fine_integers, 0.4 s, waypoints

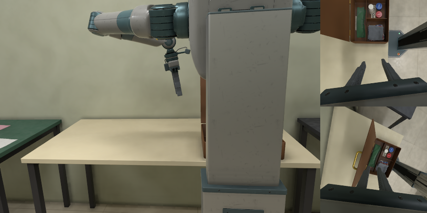R 624 -104 446, -18 0 -98, -96 -20 18, 28. L 410 214 316, 0 -17 -99, -99 -16 3, 61. Base. Camera -833 147 535, 97 13 -23, 12 -99 -4
62389,-10376,44628,23390,-19130,-2174,2790,40980,21391,31622,22957,-19397,1703,6064,0,0,0

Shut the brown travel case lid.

70715,-9512,44040,21032,-20815,-2552,2789,40994,21414,31601,22949,-19390,1699,7064,-3,-11,-2
